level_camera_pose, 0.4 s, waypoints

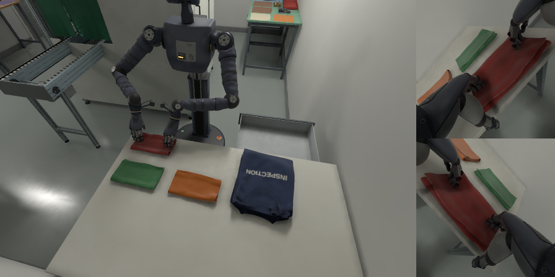R -418 920 848, 0 100 5, 4 5 -100, 86, tips 15 -3 124, 21 98 126, 4 98 126, -12 98 122, -27 96 107. L -234 921 806, 2 100 4, 47 -5 88, 85, tips 15 3 125, 21 -97 125, 4 -97 125, -13 -98 121, -27 -98 106. Base. Camera 1767, -1 75 66, 100 1 0
R396730462500600505504505400086t500500500i500500500m500500500r500500500l500500500 L442730452502600504547495588085t500500500i500500500m500500500r500500500l500500500 B500500500

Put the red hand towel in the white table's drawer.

R397733467500599486504486401085i500498500m500499500l500502499 L443733457494599488547513588083i500502501m500502500r500500501
